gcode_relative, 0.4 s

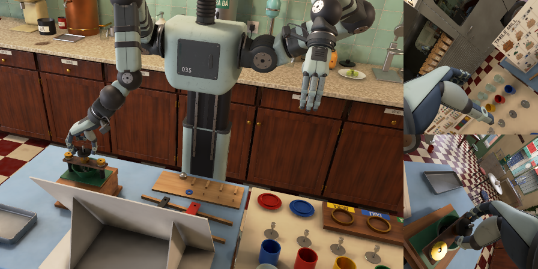R 466 -250 182, -1 0 -100, 21 -98 0, 44, tips 13 11 104, 20 68 105, 5 68 106, -8 34 55. L 438 344 445, 0 0 -100, -100 0 0, 81, tips 13 10 103, 18 -89 104, 3 -89 105, -11 -90 102. Base. Camera 1241 282 776, -84 -19 -51, -25 97 6

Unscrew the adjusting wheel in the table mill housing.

T1 G91 G1 X0.5 Y-0.6 Z0.0 A-0.6 B-0.8 C-47.1 S44.5
T2 G91 G1 X0.2 Y-0.3 Z0.0
